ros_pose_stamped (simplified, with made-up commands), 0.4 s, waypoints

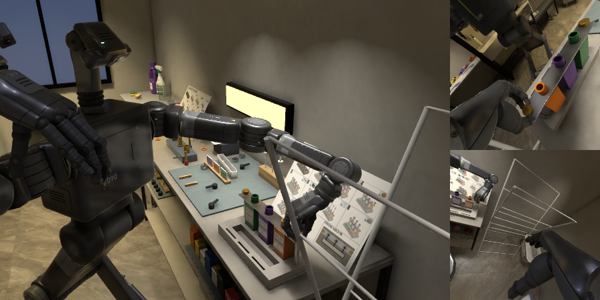R 323 -345 548, 0 0 -100, 89 45 0, 96, tips 15 -12 123, 21 106 124, 4 106 125, -13 107 122, -28 104 102. L 521 199 154, 0 -1 -100, 87 49 -1, 19, tips 16 -30 124, 23 -65 125, 6 -63 125, -10 -42 56, -22 -42 51. Base. Camera 713 -606 736, -43 82 -37, 89 46 -2
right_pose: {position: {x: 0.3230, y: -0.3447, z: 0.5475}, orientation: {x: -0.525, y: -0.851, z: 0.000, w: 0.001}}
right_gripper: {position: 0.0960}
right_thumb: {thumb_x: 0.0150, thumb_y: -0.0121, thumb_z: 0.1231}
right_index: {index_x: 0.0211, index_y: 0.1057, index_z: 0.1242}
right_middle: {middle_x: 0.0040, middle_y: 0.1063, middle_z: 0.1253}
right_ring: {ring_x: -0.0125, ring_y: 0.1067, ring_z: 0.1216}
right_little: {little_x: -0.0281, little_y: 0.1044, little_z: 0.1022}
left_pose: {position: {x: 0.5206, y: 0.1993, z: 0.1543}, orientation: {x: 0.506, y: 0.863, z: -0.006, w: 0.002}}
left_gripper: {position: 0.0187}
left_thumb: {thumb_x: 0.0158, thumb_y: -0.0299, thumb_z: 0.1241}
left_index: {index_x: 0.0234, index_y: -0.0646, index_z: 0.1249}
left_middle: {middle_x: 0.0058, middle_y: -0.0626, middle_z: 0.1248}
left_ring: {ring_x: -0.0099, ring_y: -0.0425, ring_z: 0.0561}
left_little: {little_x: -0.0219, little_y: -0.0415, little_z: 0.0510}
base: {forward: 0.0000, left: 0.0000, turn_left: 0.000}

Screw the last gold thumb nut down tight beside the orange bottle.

right_pose: {position: {x: 0.3223, y: -0.3439, z: 0.5480}, orientation: {x: -0.525, y: -0.851, z: 0.000, w: 0.000}}
right_thumb: {thumb_x: 0.0149, thumb_y: -0.0120, thumb_z: 0.1231}
left_pose: {position: {x: 0.5203, y: 0.2002, z: 0.1544}, orientation: {x: 0.536, y: 0.844, z: 0.000, w: 0.001}}
left_gripper: {position: 0.0266}
left_thumb: {thumb_x: 0.0155, thumb_y: -0.0261, thumb_z: 0.1242}
left_index: {index_x: 0.0234, index_y: -0.0689, index_z: 0.1249}
left_middle: {middle_x: 0.0058, middle_y: -0.0672, middle_z: 0.1248}
left_ring: {ring_x: -0.0100, ring_y: -0.0427, ring_z: 0.0560}
left_little: {little_x: -0.0213, little_y: -0.0410, little_z: 0.0514}
base: {forward: 0.0000, left: -0.0001, turn_left: 0.000}
